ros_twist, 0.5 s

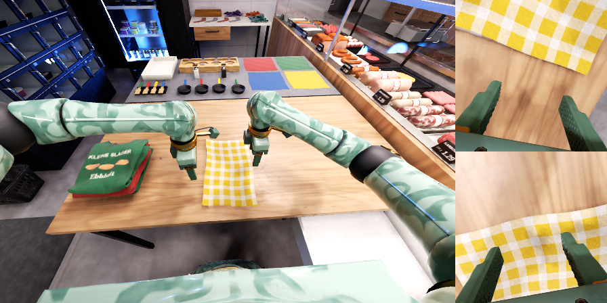R 477 -127 904, 0 -1 -100, -100 3 0, 66. L 435 92 911, -2 0 -100, -100 -7 2, 66. Base. Head -4 52. Camera 148 -6 1351, 62 -4 -78, -7 -100 0

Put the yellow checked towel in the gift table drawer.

right_twist: {linear: {x: 0.011, y: 0.014, z: -0.054}, angular: {x: 0.01, y: 0.01, z: -0.06}}
right_gripper: {position: 0.066}
left_twist: {linear: {x: 0.086, y: -0.070, z: -0.063}, angular: {x: -0.01, y: -0.01, z: -0.18}}
left_gripper: {position: 0.066}
cmd_vel: {linear: {x: 0.000, y: 0.000}, angular: {z: 0.000}}
head: {pan: 0.00, tilt: 0.00}
